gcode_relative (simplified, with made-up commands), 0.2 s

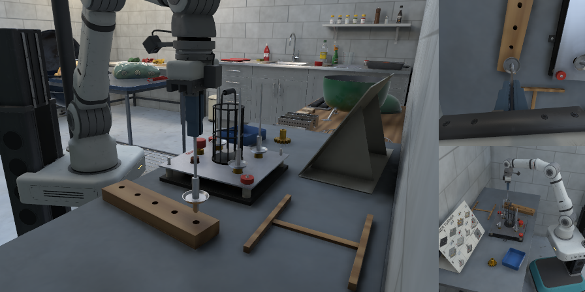R 465 -392 201, 0 1 -100, 28 96 0, 5. Base. Camera 565 -950 356, -9 94 -31, 99 10 1

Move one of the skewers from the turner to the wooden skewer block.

G91 G1 X1.8 Y-10.9 Z-2.7 A0.0 B0.0 C0.0 S0.0
